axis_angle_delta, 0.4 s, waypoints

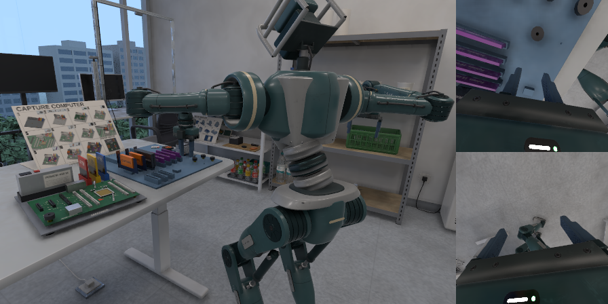R 140 -498 167, 1 1 -100, -91 -42 -1, 110. L 425 275 69, -1 0 -100, -81 -58 1, 42. Base. Camera -676 610 413, 86 -42 -28, -44 -90 3

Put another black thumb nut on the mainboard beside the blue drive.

left position: 7.7 -11.1 -0.3; rotation: -0.09 -0.05 0.99 4.0
